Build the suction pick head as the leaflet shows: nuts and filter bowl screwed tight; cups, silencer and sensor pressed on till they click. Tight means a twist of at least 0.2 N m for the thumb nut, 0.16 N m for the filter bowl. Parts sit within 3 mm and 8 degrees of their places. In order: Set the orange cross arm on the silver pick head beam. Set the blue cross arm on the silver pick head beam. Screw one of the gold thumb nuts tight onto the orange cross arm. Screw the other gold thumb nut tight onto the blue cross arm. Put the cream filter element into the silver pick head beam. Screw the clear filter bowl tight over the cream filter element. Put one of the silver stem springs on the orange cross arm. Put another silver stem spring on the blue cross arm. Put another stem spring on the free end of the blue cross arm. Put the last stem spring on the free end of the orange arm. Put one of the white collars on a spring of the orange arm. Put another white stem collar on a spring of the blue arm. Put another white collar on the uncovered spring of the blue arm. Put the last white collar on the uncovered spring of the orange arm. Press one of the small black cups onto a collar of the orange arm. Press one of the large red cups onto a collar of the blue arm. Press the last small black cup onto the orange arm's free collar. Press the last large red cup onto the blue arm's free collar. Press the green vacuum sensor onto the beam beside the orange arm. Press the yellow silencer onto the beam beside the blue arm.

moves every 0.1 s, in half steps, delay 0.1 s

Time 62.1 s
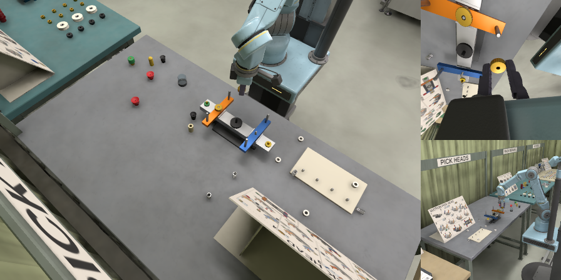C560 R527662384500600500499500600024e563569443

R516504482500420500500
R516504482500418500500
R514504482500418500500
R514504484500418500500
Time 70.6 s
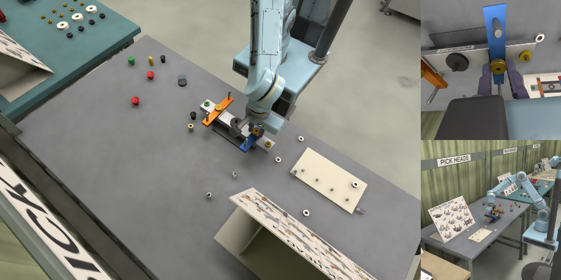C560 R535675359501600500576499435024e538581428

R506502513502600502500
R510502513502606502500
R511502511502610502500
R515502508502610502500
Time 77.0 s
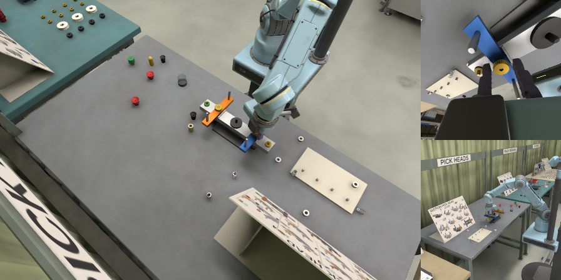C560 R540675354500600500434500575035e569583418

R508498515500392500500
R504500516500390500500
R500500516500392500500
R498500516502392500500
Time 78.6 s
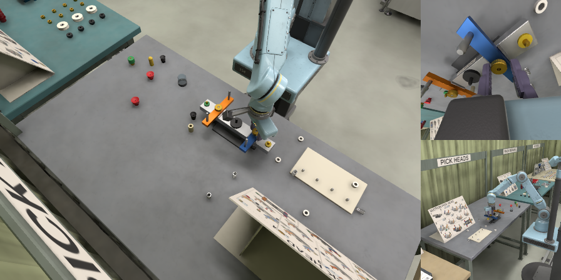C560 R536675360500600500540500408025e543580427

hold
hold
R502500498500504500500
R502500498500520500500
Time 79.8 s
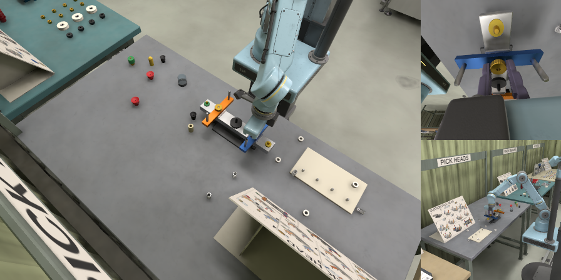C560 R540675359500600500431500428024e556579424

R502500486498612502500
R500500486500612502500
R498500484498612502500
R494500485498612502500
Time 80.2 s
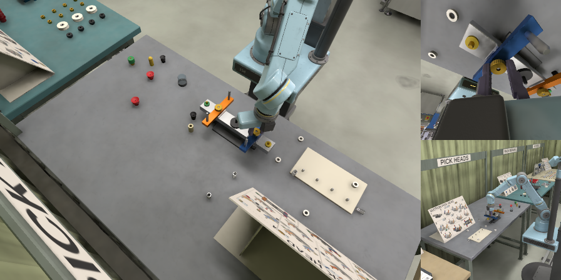C560 R541675357501600500400501503024e563581421

R492500487500610502500
R490500487501610504500
R489500489501612504500e542516480
R487500492499610504500e542518480
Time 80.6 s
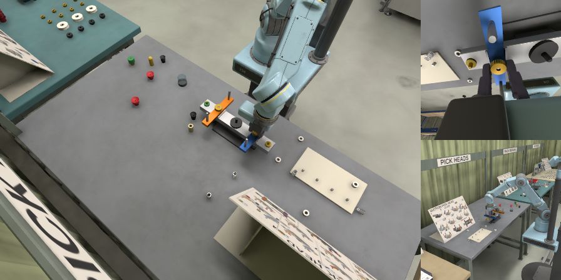C560 R540676355501600500434500575024e570584417

R485500496501612504500e538518481
R486498498500612502500e536518481
R486498500500610502500e538520483
R486498504500612502500
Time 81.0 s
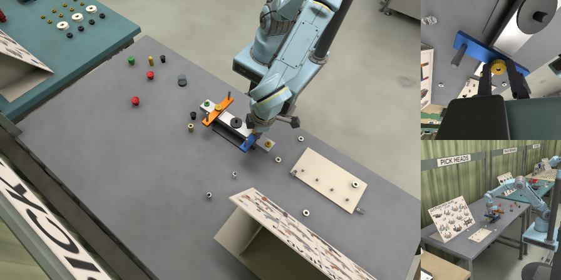C560 R538676354501600500511500599024e578588413

R487498506500612502500
R489498508500612502500
R491498509500610502500
R493498511500610502500
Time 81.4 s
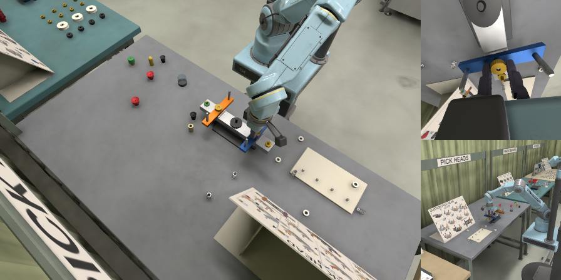C560 R535676355501600500581499559024e585593410

R495498511500612502500
R499498510499608504500
R501498510499608504500e552544481
R503498510498608502500e552550479
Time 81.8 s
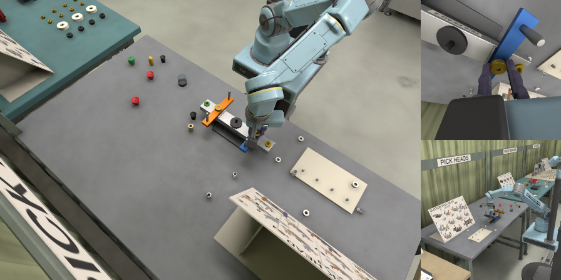C560 R535676357501600500598499479024e595601406

R505498509498608502500
R507498507498606502500
R509498505500598502500
R508498501500580502500
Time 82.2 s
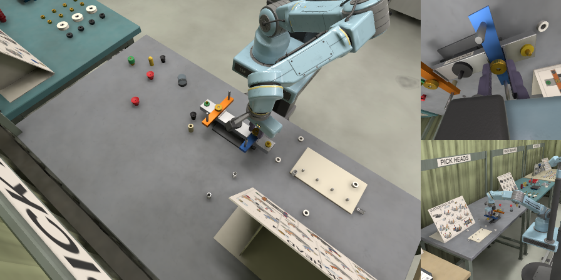C560 R536676359501600500553499415024e604612402

R506498499500558502500e530556480
R504498497500532502500
hold
hold
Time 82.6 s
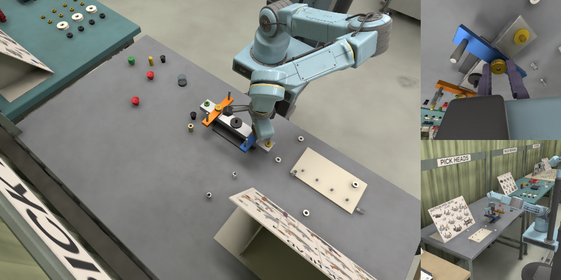C560 R537676360501600500518500402024e608619399

R500498498500498502511
hold
R501498496
hold
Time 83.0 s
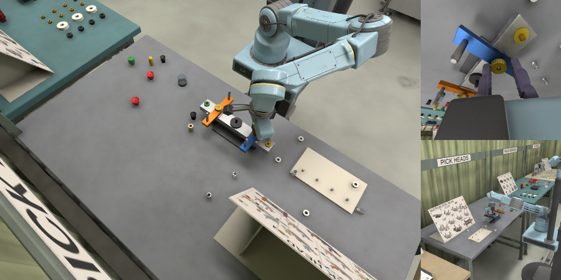C560 R537676360500600500518500402035e608619399

R501500496500496500500
R498500500500480498500
R492500503500458498500
R488500502500432500500
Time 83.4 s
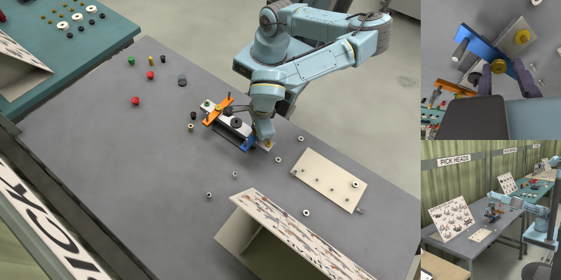C560 R536676360500600500532500405035e607616400

R490500497500412500500
R489500491502400500500
R489500489502396498500
R492500487500396498500e458456516
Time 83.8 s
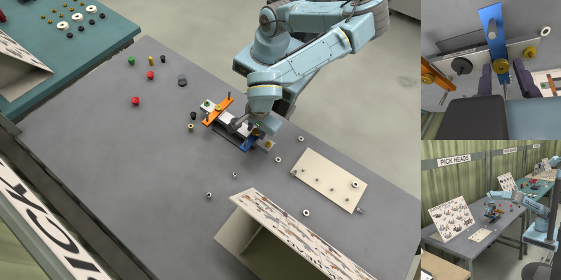C560 R534676359500600501586500450035e599606403

R496498484500392498500
R500500484502394500500
R500500486502392500500
R504500485500392500500
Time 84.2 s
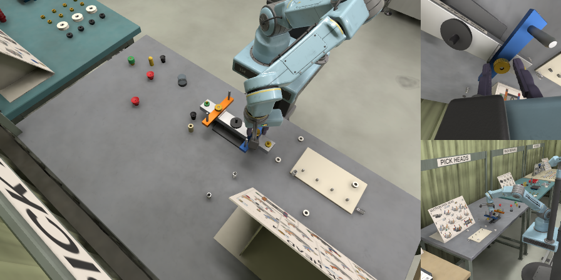C560 R534676355500600500596500529035e590597407

R508500487500394498500
R511500489502396498500
R511500491502394500500
R513500494500394500500e472480516
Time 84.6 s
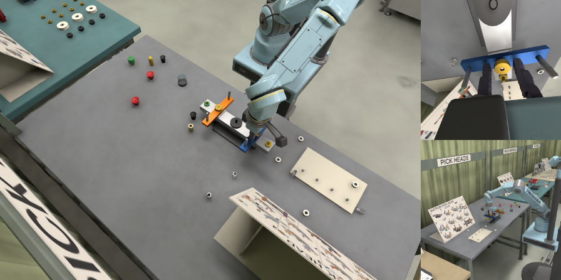C560 R536676353500600500545500589035e581591411

R516498498500394498500
R516500500502394500500
R514500502502394500500
R515500506502396498500
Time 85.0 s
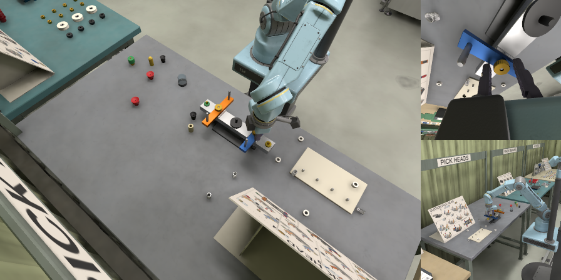C560 R539676353500600500466500594035e574586415

R513500508500396498500
R511500511500394500500
R508500513500394500500e476484517
R506500515500394500500
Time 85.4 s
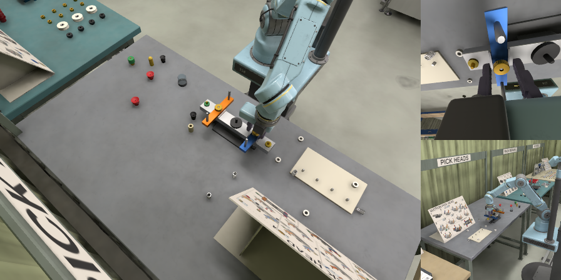C560 R541676355500600500409500541035e568582419

R504500516500392500500
R500498514502394500500
R496500515502394498500
R494500515500394498500
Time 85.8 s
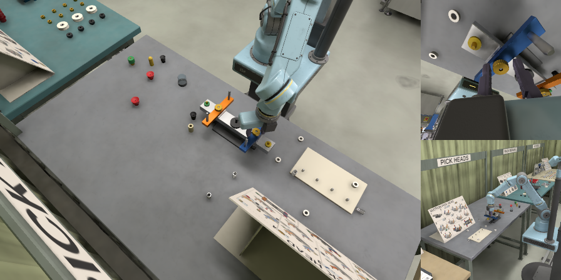C560 R542676358500600500408500461035e560580423

R490500513500394498500
R489500509500392500500e471496512
R487500508500394500500e471498512
R487500506500398498500e469500510
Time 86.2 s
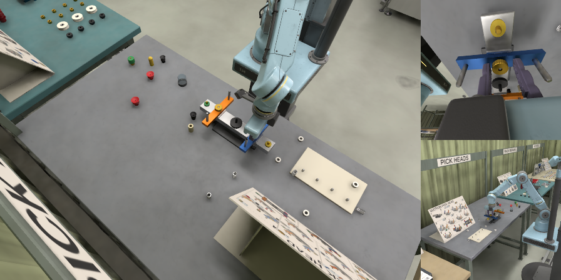C560 R539676361500600500464500407035e553579426

R484500502500402498500
R489500495500422500500
R493500493500442500464
R497500492500468500500
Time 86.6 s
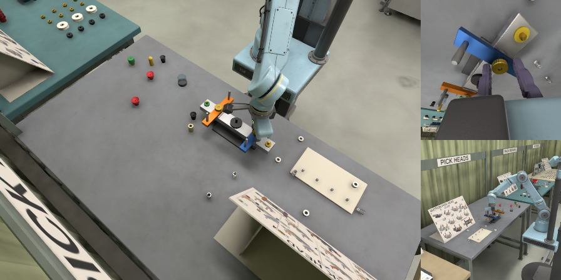C560 R537676360500600500523500403035e547579426

hold
hold
hold
hold
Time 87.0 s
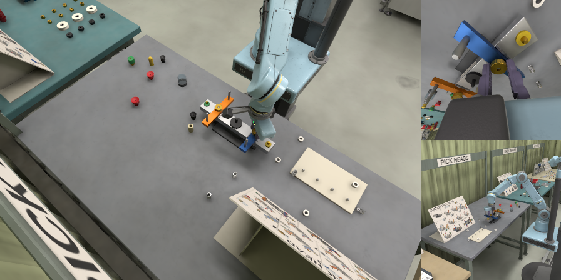C560 R537676360500600500528500404024e547579426

R502500498500504500500
R502500498500520500500
R504500499500542500500
R508500497500568500500
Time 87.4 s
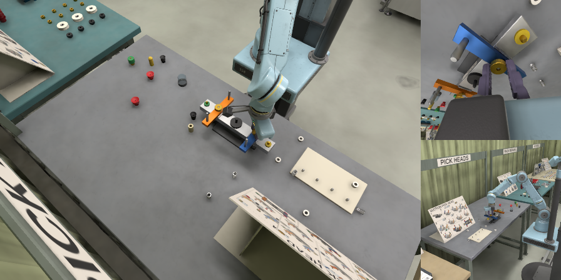C560 R537676360500600500513500401024e548579426

R510500497500590500500
R511500494500604500500
R509500493500610502500
R509500489500612502500
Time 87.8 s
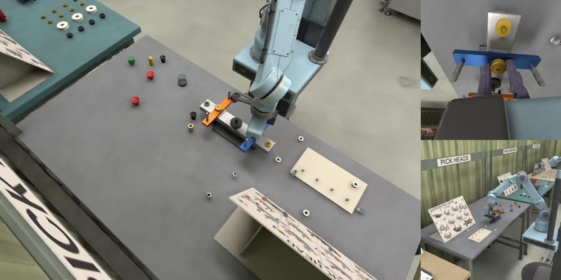C560 R539676360500600500444500417024e554579425

R506500487500612502500
R504500485498612502500e542506484
R502500486498612502500
R498500484498610502500
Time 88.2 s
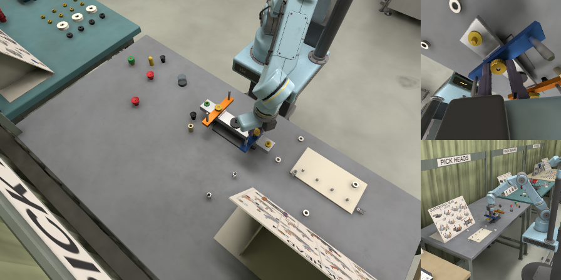C560 R541676358501600500401501485024e562580422

R496500484498610502500
R492500485501612504500
R490500487501614504500
R489500489499612504500e542518480
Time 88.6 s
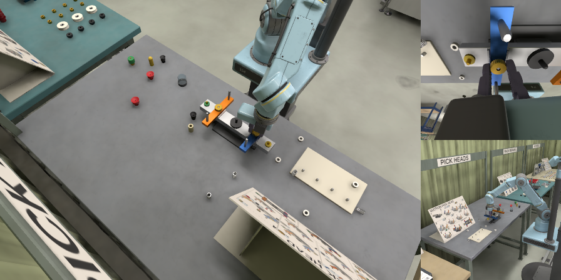C560 R540676355501600500422501563024e569583418

R487500492499612504500
R485500494501612504500
R485498496500612502500
R484498500500612502500
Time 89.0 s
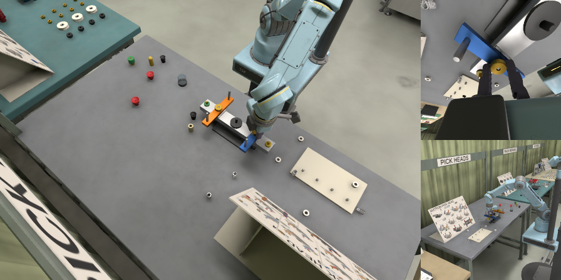C560 R538676354501600500493500600024e577587414

R484498502500612502500
R486498504500612502500e544528478
R487498508500614502500
R489498509500610502500
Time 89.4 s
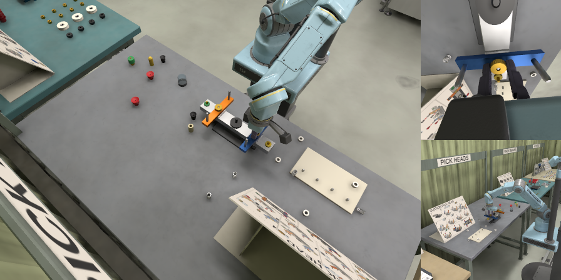C560 R536676354501600500569499572024e585592410

R491498511500612502500
R493498511500610502500
R498498512501612504500
R500498512501612504500
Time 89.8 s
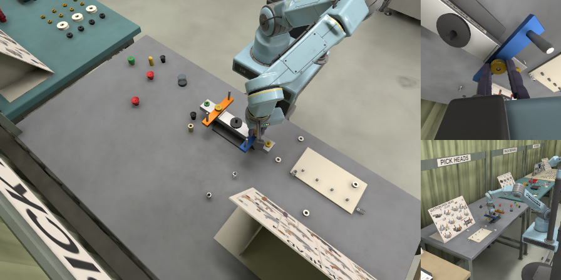C560 R535676357501600500600499498024e593600406

R502498512498612502500
R505498509498608502500
R507498507501608504500e548560480
R509498505501606504500e544564478
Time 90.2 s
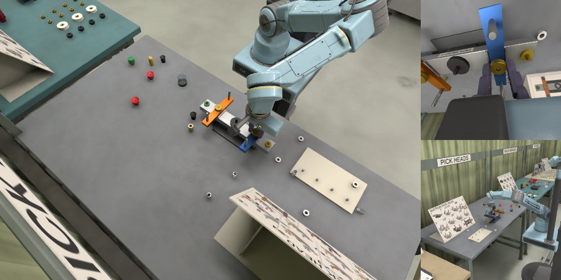C560 R536676359501600500565499424024e603611402

R508498503498598502500e538562481
R508498501498580502500e532566480
R506496499500558502500e525570478
R504496497500532502500
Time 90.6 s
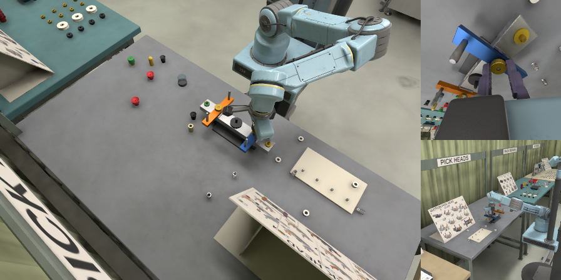C560 R537676360501600500509500400024e609625397

hold
hold
R502496498500498500511
hold
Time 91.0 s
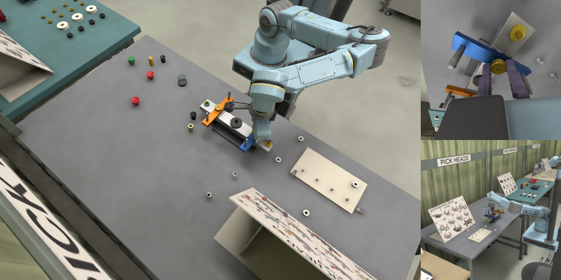C560 R537676360501600500504500400024e610627397

hold
hold
R499500496498496500500
R498500500498480500500e502504498
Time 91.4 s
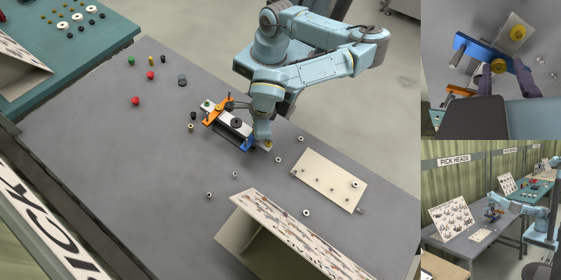C560 R537676360500600500504500400035e610626397

R495500505500458500500
R488502504502432500500
R486500500502412500500
R487500492500400500500
